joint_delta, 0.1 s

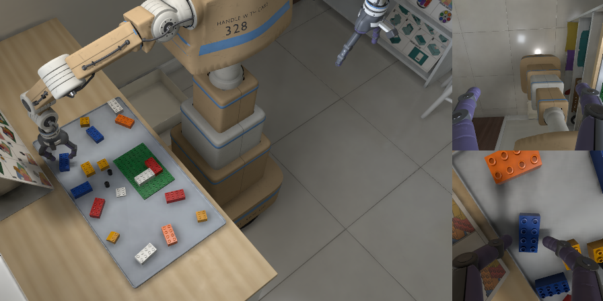R joints 14 86 -139 79 36 5 35, -95 -633 50, 0 0 -100, 46 89 0, 40, tips 0 -29 146, 0 28 146. L joints 139 8 -114 82 -83 50 -113, 383 143 497, 0 0 -100, 0 -100 0, 126, tips 0 75 146, 0 -74 147. Torso joints 586. Base. Camera 878 -799 1458, -39 38 -84, 62 78 6

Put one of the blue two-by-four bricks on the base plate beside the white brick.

R507503503504487499495501t500500500i500500500 L500500500500500500500500 B500500500
